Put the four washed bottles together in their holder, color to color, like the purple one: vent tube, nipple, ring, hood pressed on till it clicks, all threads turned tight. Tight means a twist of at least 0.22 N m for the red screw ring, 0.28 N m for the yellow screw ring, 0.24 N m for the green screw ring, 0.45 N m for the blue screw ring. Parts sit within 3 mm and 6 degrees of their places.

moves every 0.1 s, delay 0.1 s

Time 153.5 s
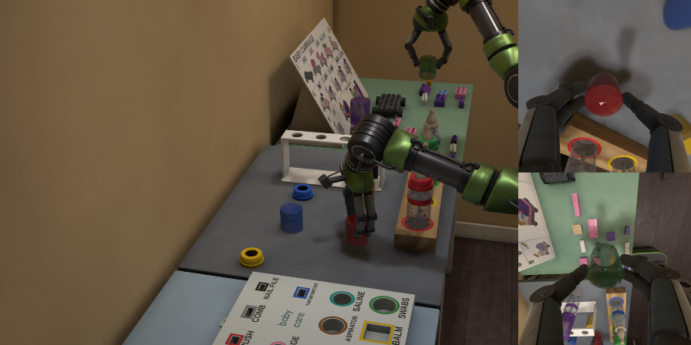C526 R603646714500600499597500475041t500471646i512529646m488529646e652642648 L540688577500600500477500597047t500532645i512468647m488469647e621645522

R487489433497486501500 Lt500499500i500502500m500501500
R487490433497486501500 Lt500494499i500503499m500503499
R487491433497486500500 L500497499t500488497i500505498m500505498
R487491433497486500500 L501484499t500488497i500507498m500507498
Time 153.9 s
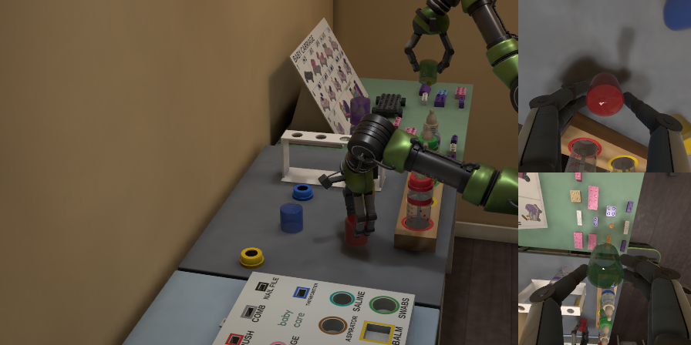C526 R599643693499600497600500490041t500471646i512529646m488529646e653644639 L540688577500600500477500597045t500532645i512471647m488470647e621645522

R486491433496486500500 L501469499t500489498i500509498m500509499
R486492433496486500500 L502452500t500490498
R486492433496486500500 L504441500i500510498m500509498
R487493433496487500500 L509434499
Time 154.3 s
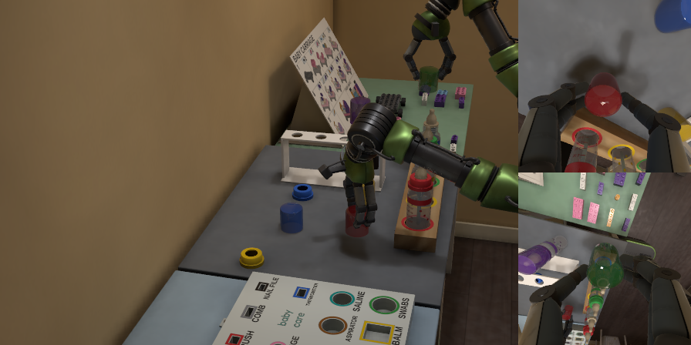C526 R595640671500600494600500506041t500471646i512529646m488529646e655645632 L540680577500600500477500597041t500529645i512471647m488471647e620645522

R487492433496487500500 L515433499500500500500
R486492433497486500500 L522436498
R486492433497486500500 L530440499
R486492433497486500500 L539445498
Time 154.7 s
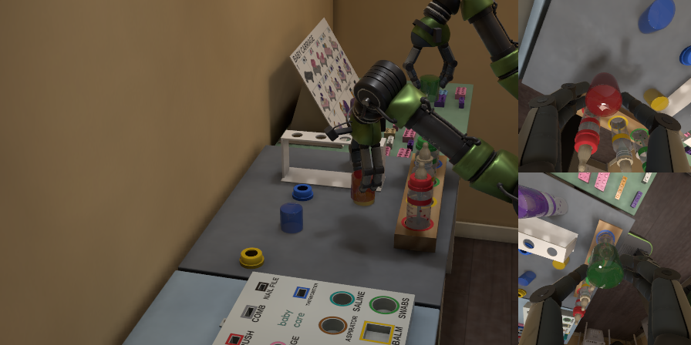C526 R590638650502600491598500521041t500471646i512529646m488529646e656646627 L544659577499600500477500597041t500529645i512471647m488471646e616644525

R487493435496487499500 L546450499
R489501447497489500500 L553457499
R492509461497492500500 L556466499
R495513477 L549483499
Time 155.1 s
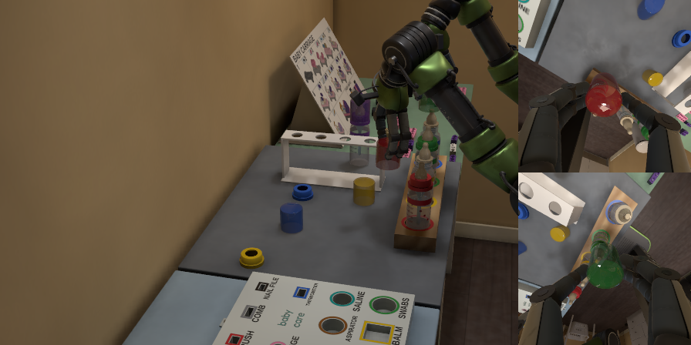C526 R586636629505599489593500536041t500471646i512529646m488529646e654646625 L558642576499600500477500597041t500529645i512471647m488471646e617644526

R498510489499498500500 L538498499
R500506496 L523507499
R500504499 L511509499
R500502500
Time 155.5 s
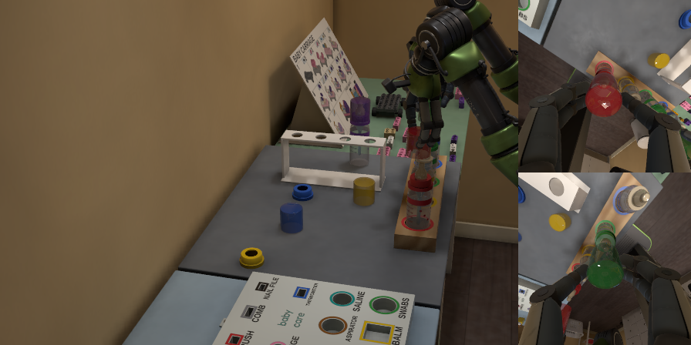C526 R585639623505599487592500540041t500471646i512529646m488529646e657646623 L571638576499600500477500597041t500529645i512471647m488471646e623645524

L501504500
hold
hold
hold
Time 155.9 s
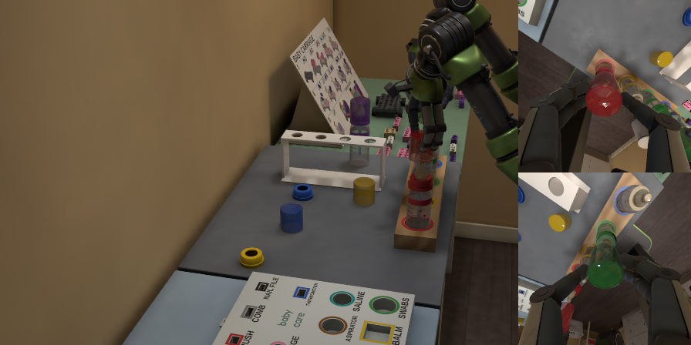C526 R585640623505599487592500540041t500471646i512529646m488529646e657646623 L572640576500600500477500597041t500529645i512471647m488471646e624646523

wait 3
R501500500 L501500500
hold
hold
R503513502501500501500 L503509502499500500500
R503525504 L504519503498500500500
R504533504501500501500 L504530503
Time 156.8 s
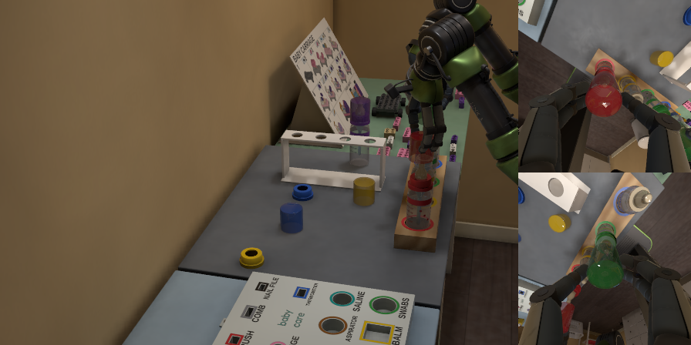C526 R585642624505599488592500540041t500471646i512529646m488529646e658646623 L572642577500600500477500597041t500529645i512471647m488471646e625646522

R503532502 L503534501
R502527500 L502531500
R501521499 L501525499
L501515499
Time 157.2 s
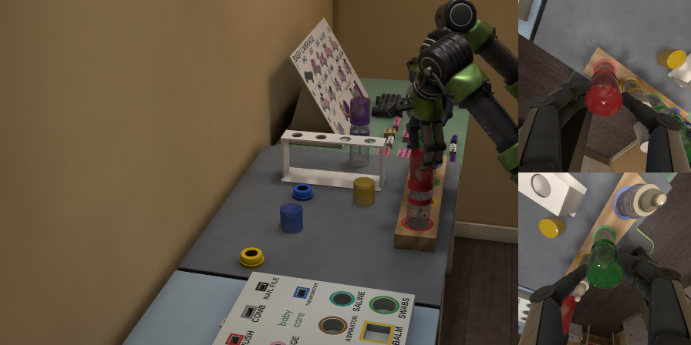C526 R586652624504599488592501540042t500470646i512529647m488529646e667646621 L573652578500600498477502597042t500530645i512471647m488471646e630646518

R501508500
hold
hold
hold
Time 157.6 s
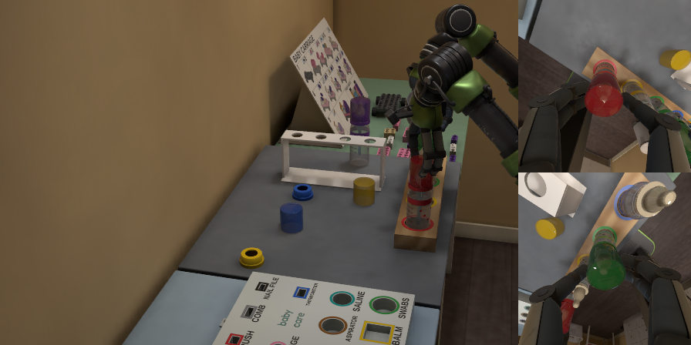C526 R586655624504599488592501540042t500470646i512530647m488529646e670646620 L573655577500600498477502597042t500530645i512471647m488471646e633646516

hold
R501499499
Rt500506499i500495499m500496499 Lt500495499i500505499m500504499
R500498499t500501500i500499500m500499500 L501499500t500499500i500501500m500501500
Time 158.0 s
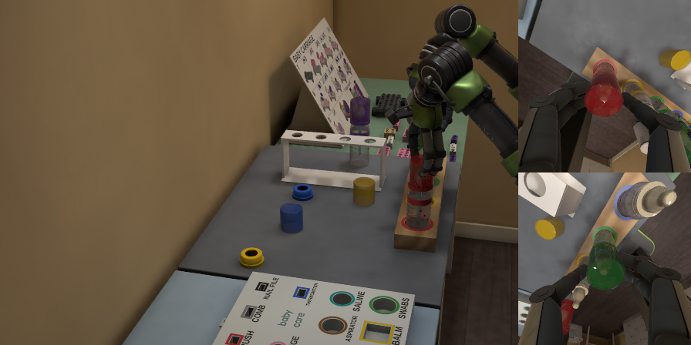C526 R586655624504599488592501540043t500470646i512530647m488529646e670646620 L573655577500600498477502597042t500530645i512471647m488471646e633646516

Rt500499500i500502500m500502500 Lt500501500i500499500m500499500
Rt500497500i500503500m500503500 L501498500t500502500i500497500m500497500
R501497500t500496500i500504500m500504500 L501498500t500504500i500496500m500496500
R501495500t500494500i500505500m500505500 L501496500t500505500i500494500m500495500
